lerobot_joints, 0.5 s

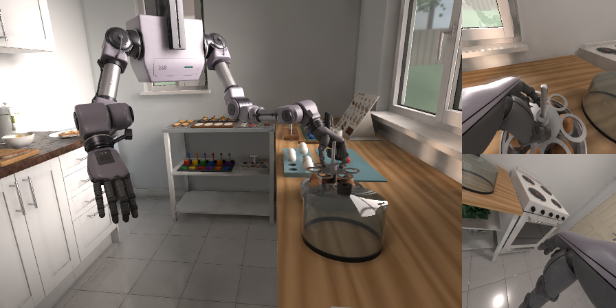R joints 22 23 85 23 -71 -2, 592 -425 986, 0 0 -100, 100 0 0, 96, tips 15 -12 123, 26 105 124, 5 106 125, -16 106 122, -40 102 103. L joints 32 -3 64 -7 -52 57, 708 235 969, 31 -44 -84, -74 -67 8, 24, tips 15 -20 125, 23 -73 126, 5 -44 72, -11 -40 64, -27 -37 58. Torso joints 575. Base. Camera 1246 -578 1276, -78 57 -27, 60 80 -4
{"right_j1.pos": 22.0, "right_j2.pos": 22.7, "right_j3.pos": 85.4, "right_j4.pos": 23.2, "right_j5.pos": -70.8, "right_j6.pos": -1.9, "right_grip.pos": 100, "right_thumb_x.pos": 15.0, "right_thumb_y.pos": -12.0, "right_thumb_z.pos": 123.1, "right_index_x.pos": 25.9, "right_index_y.pos": 105.4, "right_index_z.pos": 124.4, "right_middle_x.pos": 5.0, "right_middle_y.pos": 106.3, "right_middle_z.pos": 125.3, "right_ring_x.pos": -16.1, "right_ring_y.pos": 106.2, "right_ring_z.pos": 121.7, "right_little_x.pos": -39.7, "right_little_y.pos": 102.0, "right_little_z.pos": 103.2, "left_j1.pos": 32.3, "left_j2.pos": -2.8, "left_j3.pos": 64.0, "left_j4.pos": -7.0, "left_j5.pos": -52.4, "left_j6.pos": 57.0, "left_grip.pos": 25, "left_thumb_x.pos": 15.0, "left_thumb_y.pos": -19.6, "left_thumb_z.pos": 124.6, "left_index_x.pos": 22.8, "left_index_y.pos": -73.2, "left_index_z.pos": 125.8, "left_middle_x.pos": 5.0, "left_middle_y.pos": -43.8, "left_middle_z.pos": 72.1, "left_ring_x.pos": -11.4, "left_ring_y.pos": -40.3, "left_ring_z.pos": 64.1, "left_little_x.pos": -27.0, "left_little_y.pos": -37.4, "left_little_z.pos": 58.3, "t1.pos": 575.3, "forward.pos": 0.0, "left.pos": 0.0, "turn_left.pos": 0.0}

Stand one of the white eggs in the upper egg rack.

{"right_j1.pos": 22.0, "right_j2.pos": 22.7, "right_j3.pos": 85.4, "right_j4.pos": 23.2, "right_j5.pos": -70.8, "right_j6.pos": -1.9, "right_grip.pos": 100, "right_thumb_x.pos": 15.0, "right_thumb_y.pos": -12.0, "right_thumb_z.pos": 123.1, "right_index_x.pos": 25.9, "right_index_y.pos": 105.4, "right_index_z.pos": 124.4, "right_middle_x.pos": 5.0, "right_middle_y.pos": 106.3, "right_middle_z.pos": 125.3, "right_ring_x.pos": -16.1, "right_ring_y.pos": 106.2, "right_ring_z.pos": 121.8, "right_little_x.pos": -39.7, "right_little_y.pos": 102.0, "right_little_z.pos": 103.2, "left_j1.pos": 30.7, "left_j2.pos": -2.1, "left_j3.pos": 69.5, "left_j4.pos": -6.7, "left_j5.pos": -56.2, "left_j6.pos": 57.3, "left_grip.pos": 25, "left_thumb_x.pos": 14.9, "left_thumb_y.pos": -19.8, "left_thumb_z.pos": 124.7, "left_index_x.pos": 22.5, "left_index_y.pos": -73.0, "left_index_z.pos": 125.8, "left_middle_x.pos": 5.0, "left_middle_y.pos": -43.4, "left_middle_z.pos": 74.4, "left_ring_x.pos": -11.4, "left_ring_y.pos": -40.2, "left_ring_z.pos": 65.3, "left_little_x.pos": -27.3, "left_little_y.pos": -37.3, "left_little_z.pos": 58.6, "t1.pos": 575.3, "forward.pos": 0.2, "left.pos": -0.2, "turn_left.pos": 0.0}
